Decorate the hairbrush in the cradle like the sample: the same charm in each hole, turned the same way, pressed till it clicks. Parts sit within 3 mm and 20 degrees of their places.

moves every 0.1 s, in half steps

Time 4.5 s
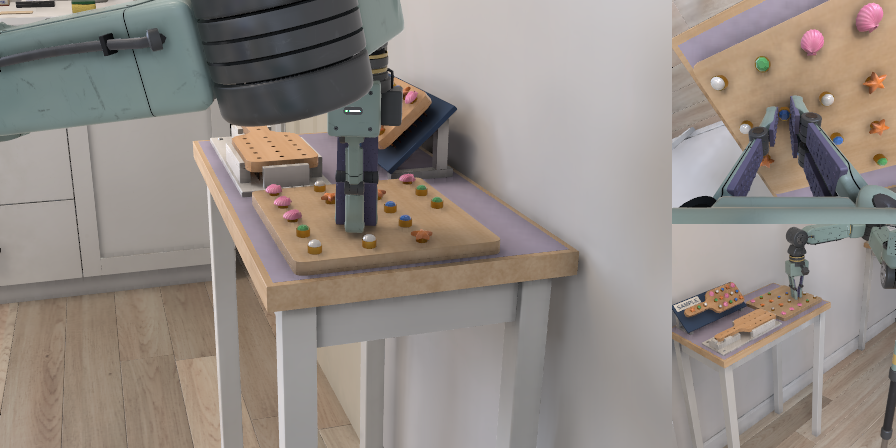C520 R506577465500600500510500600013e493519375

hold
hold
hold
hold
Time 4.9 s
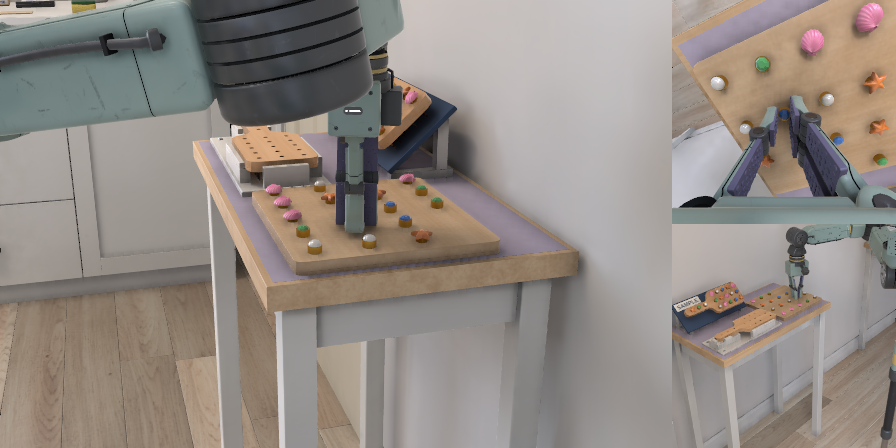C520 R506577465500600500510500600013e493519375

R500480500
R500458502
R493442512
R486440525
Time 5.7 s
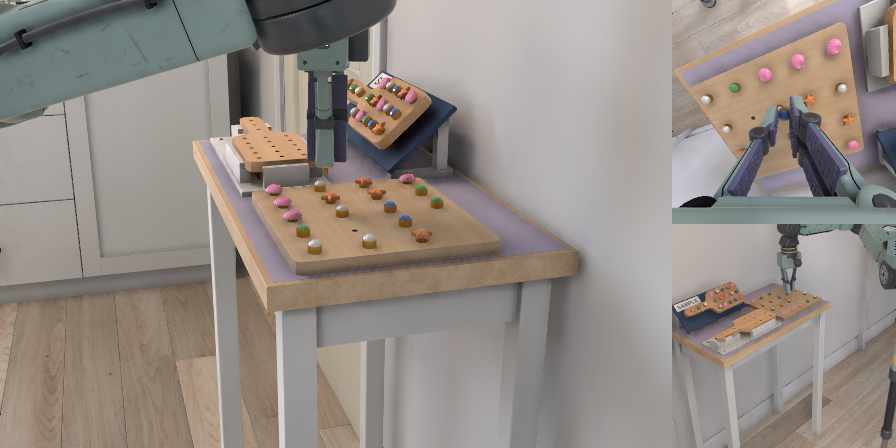C520 R498563479500600500509500600013e497510389

R451500586
R449500588
R451500586
R451500588
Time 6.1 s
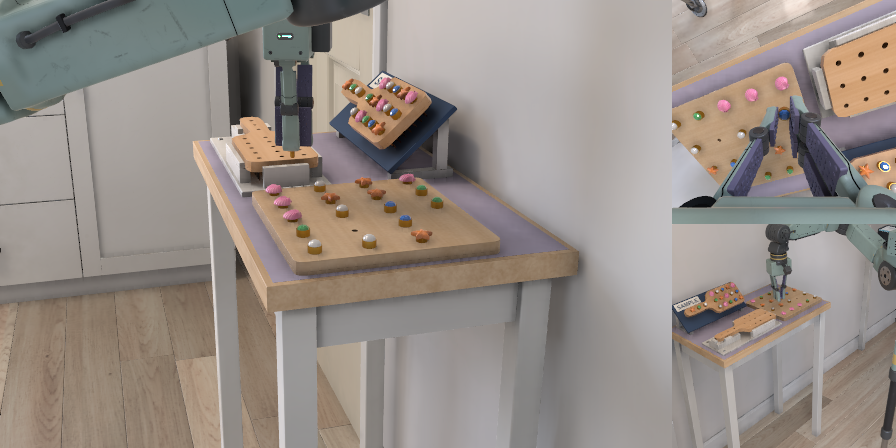C520 R488563497500600500509500600013e500507408

R451500588
R451500584
R456500575
R463500563
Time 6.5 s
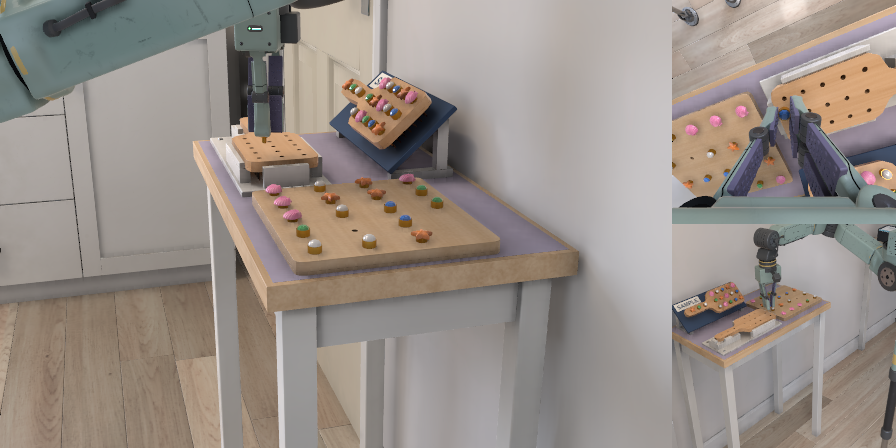C520 R478563515500600500509500600013e499506427

R477500542
R486500527500498500500
R493500512
R498500504
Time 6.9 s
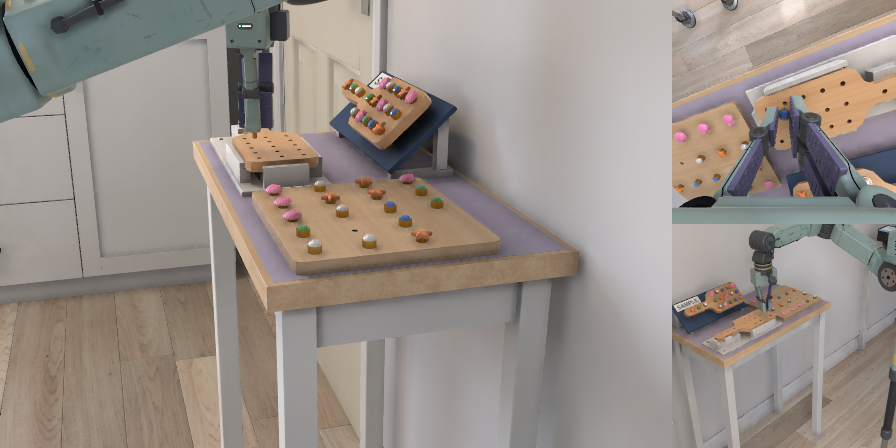C520 R474563521500600500508501600013e498506435

hold
hold
R500514500
R500526500
R502530500
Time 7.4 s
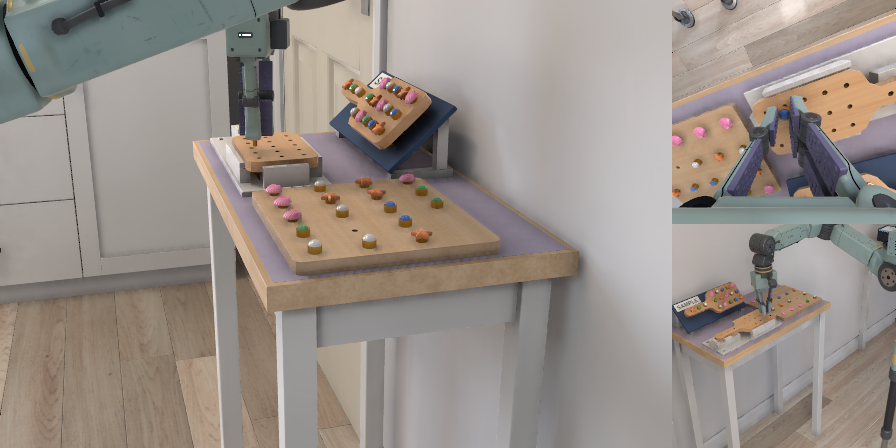C520 R474567521500600499508501600013e498507435

R502522500
R500518500
R500516500
R500512500
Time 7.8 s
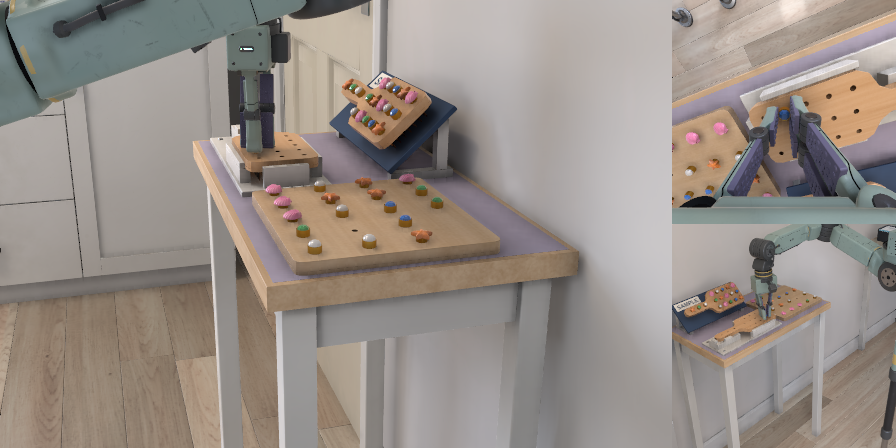C520 R474570522500600500508500600013e499509435

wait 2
R500512500
R500520500
R500520500500500500500
hold
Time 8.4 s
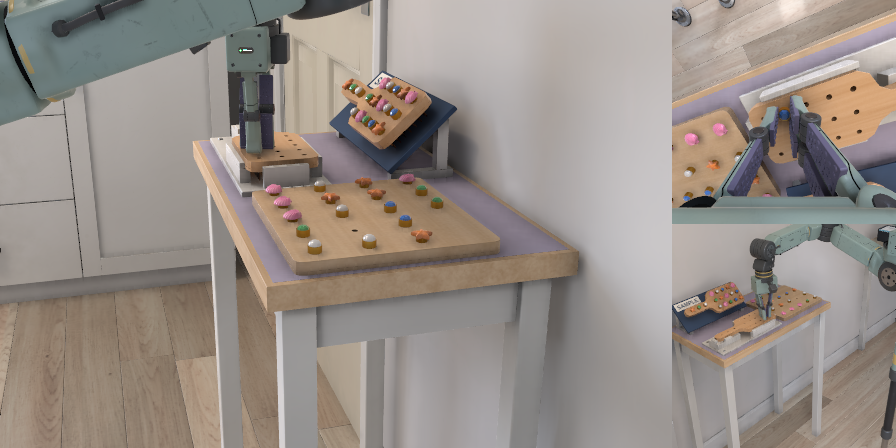C520 R474571521500600500508500600013e499510435

R500512500
R500504500
hold
hold
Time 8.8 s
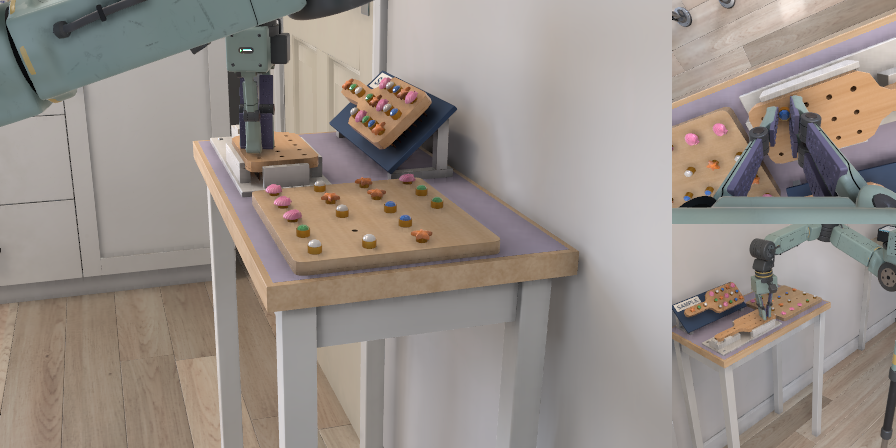C520 R474571522500600500508500600013e499509435

R500504500500500500510
R500504500500500500505
hold
hold
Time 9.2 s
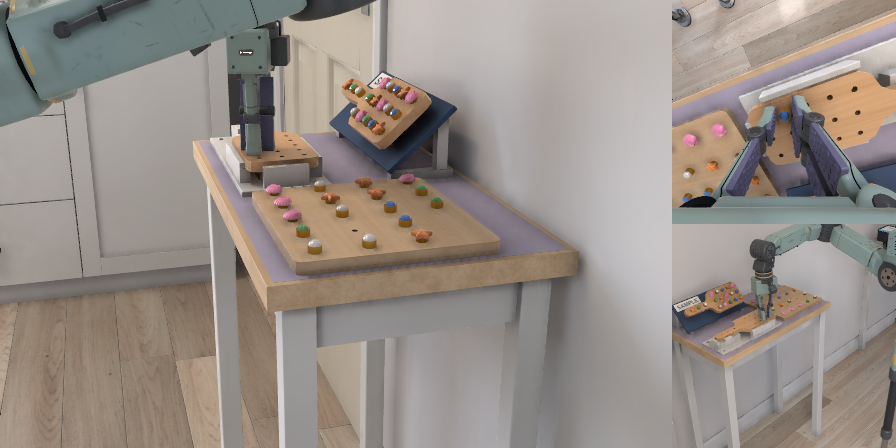C520 R474571522500600500508500600018e499510435

R500494500
R500476500
R502458496500502500505
R510464469500508500500
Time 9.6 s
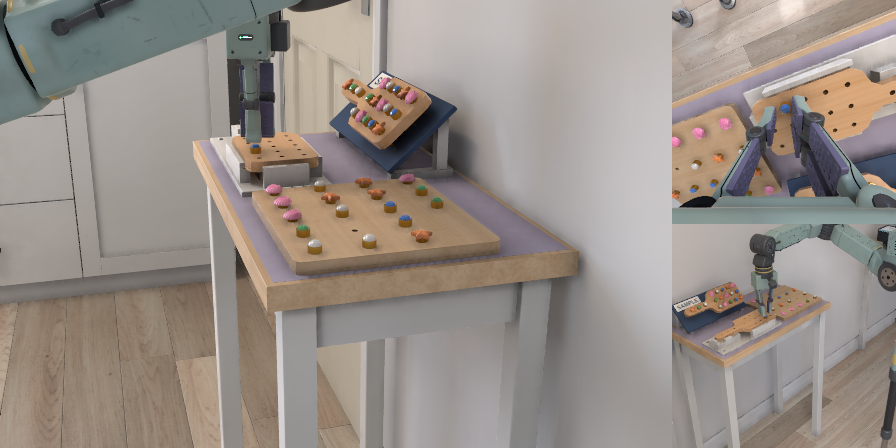C520 R474567521500600500509500600018e498508434

R519484437500516500500
R527498412500522500500
R530500400500526500500
R532502392500528500500
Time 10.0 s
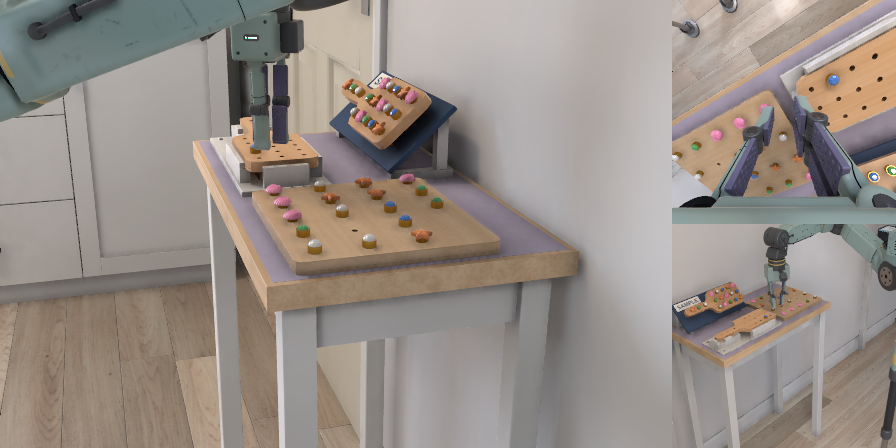C520 R480565502500600501525499597023e499505417

R533502390498528500500
R530504392498528502500
R530508394498528502500
R530514396500528500500e466502391
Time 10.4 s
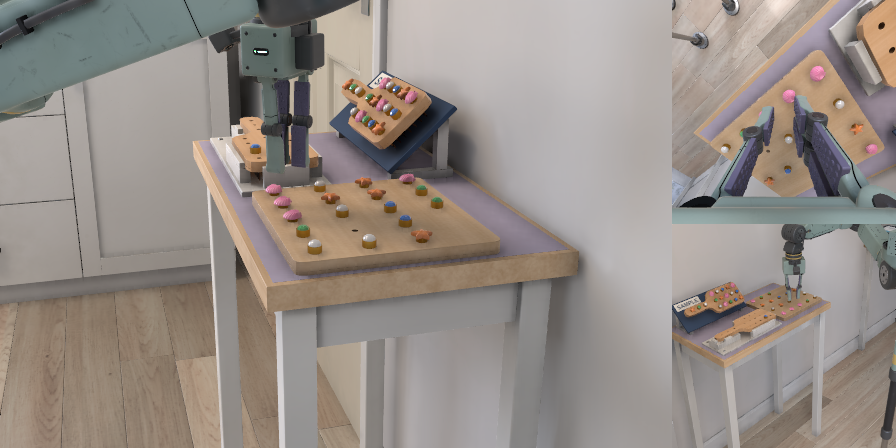C520 R486565482500600501542499591023e496506392

R530518400498528500500
R527522410498528500500
R521524431498526502500
R514526455500522500500
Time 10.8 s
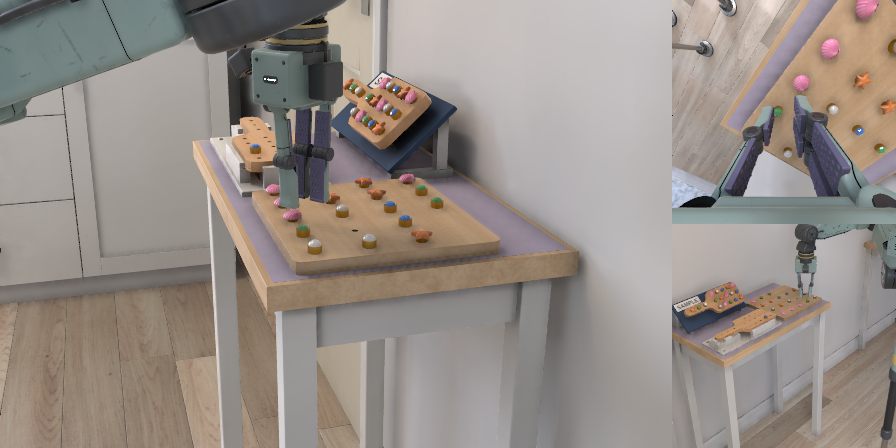C520 R491570464500600500559500581023e489507374

R508522477500516500500
R503514490498510500500
hold
hold
